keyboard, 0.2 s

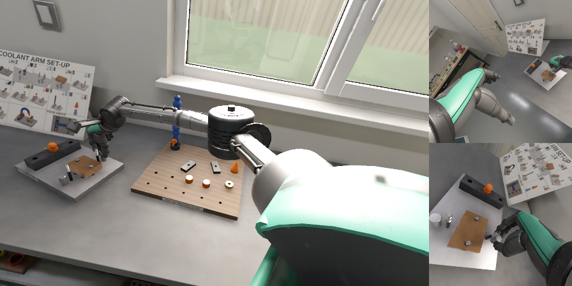R -328 433 540, 1 100 1, -81 0 59, 12, tips 15 30 124, 24 57 125, 6 58 126, -10 43 56, -22 42 51. L -357 0 225, 0 100 0, 80 0 -60, 96, tips 15 12 123, 21 -106 124, 4 -106 125, -13 -107 122, -28 -104 102. Base. Head -53 26. Camera 488, 8 53 84, 99 -14 0

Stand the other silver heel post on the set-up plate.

R> d1 s1 z3 thumb 0 -2 0 index 0 3 0 middle 0 3 0
